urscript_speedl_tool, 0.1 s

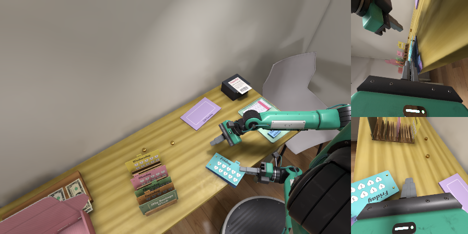R 122 909 528, -76 64 -14, -40 -29 87, 0. L 243 955 410, -97 8 21, 7 100 -4, 1. Base. Camera 983, -5 80 60, 100 6 0

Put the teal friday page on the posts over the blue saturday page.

speedl(in_tool([0.000, 0.000, 0.000, 0.00, 0.00, 0.00]), a=5) # right
rq_move(255) # right
speedl(in_tool([0.000, 0.000, 0.000, 0.00, 0.00, 0.00]), a=5) # left
rq_move(228) # left
set_base([0.000, 0.000, 0.00])
